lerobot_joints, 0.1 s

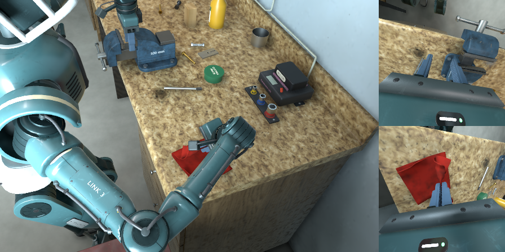R joints 66 60 -62 98 109 -86 21, 441 -229 453, -12 52 -85, -21 82 53, 3. L joints 100 57 -80 130 107 -101 76, 327 202 542, 0 0 -100, -2 100 0, 45. Torso joints 416. Base. Camera 184 -730 1180, 25 61 -75, 94 -33 5
{"right_j1.pos": 65.9, "right_j2.pos": 59.7, "right_j3.pos": -62.0, "right_j4.pos": 97.8, "right_j5.pos": 108.9, "right_j6.pos": -86.4, "right_j7.pos": 21.4, "right_grip.pos": 3, "left_j1.pos": 100.3, "left_j2.pos": 57.4, "left_j3.pos": -79.6, "left_j4.pos": 129.6, "left_j5.pos": 106.8, "left_j6.pos": -101.0, "left_j7.pos": 75.7, "left_grip.pos": 41, "t1.pos": 416.1, "forward.pos": 0.0, "left.pos": 0.0, "turn_left.pos": 0.0}

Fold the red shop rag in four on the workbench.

{"right_j1.pos": 62.0, "right_j2.pos": 61.4, "right_j3.pos": -63.4, "right_j4.pos": 90.3, "right_j5.pos": 112.4, "right_j6.pos": -84.2, "right_j7.pos": 10.0, "right_grip.pos": 0, "left_j1.pos": 100.2, "left_j2.pos": 57.5, "left_j3.pos": -79.7, "left_j4.pos": 129.7, "left_j5.pos": 106.6, "left_j6.pos": -100.9, "left_j7.pos": 75.6, "left_grip.pos": 41, "t1.pos": 416.8, "forward.pos": 0.0, "left.pos": 0.1, "turn_left.pos": 0.0}
